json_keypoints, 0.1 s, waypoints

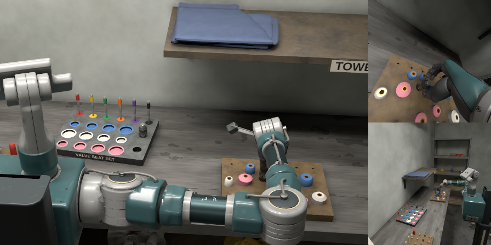R 449 -525 83, 5 -1 -100, 95 -30 5, 34, tips 15 22 125, 24 72 126, 7 71 126, -10 40 66, -22 39 60. Base. Camera -797 -336 1058, 83 3 -56, 5 -100 2
{"arm": {"points": [443.1, -523.6, 203.3, 422.8, -516.8, 82.2, 474.2, -533.1, 84.7], "thumb": [14.6, 22.4, 124.5], "index": [23.9, 71.6, 125.9], "middle": [6.9, 71.2, 125.8], "ring": [-10.0, 40.2, 65.9], "little": [-21.6, 38.7, 59.7]}, "base": [0.0, 0.0, 0.000]}

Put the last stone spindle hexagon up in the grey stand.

{"arm": {"points": [442.9, -523.5, 191.3, 422.3, -516.6, 70.1, 474.8, -533.3, 72.8], "thumb": [14.7, 21.8, 124.5], "index": [23.9, 72.2, 125.9], "middle": [6.8, 71.8, 125.8], "ring": [-10.0, 40.2, 65.7], "little": [-21.1, 39.3, 59.3]}, "base": [0.0, -0.7, 0.000]}
